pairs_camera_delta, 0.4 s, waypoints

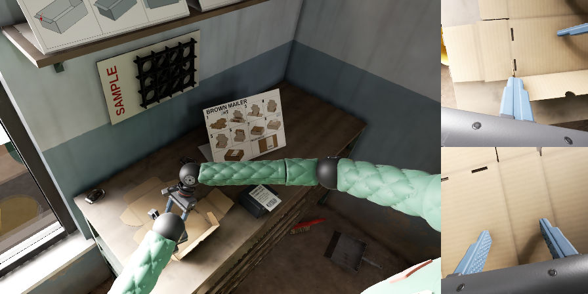R -183 277 1148, -36 84 40, -71 -53 47, 72. L -175 334 969, -16 52 84, 89 -29 35, 0. Base. Camera 1026, 7 -72 -69

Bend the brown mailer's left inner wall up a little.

R: position x=+0 y=+9 z=+7 rotation rx=+0.1 ry=+0.4 rz=+0.0 grip=-1 | L: position x=-26 y=+9 z=+1 rotation rx=+0.0 ry=+0.0 rz=+0.0 | base forward=+0 left=+0 turn_left=+0.0
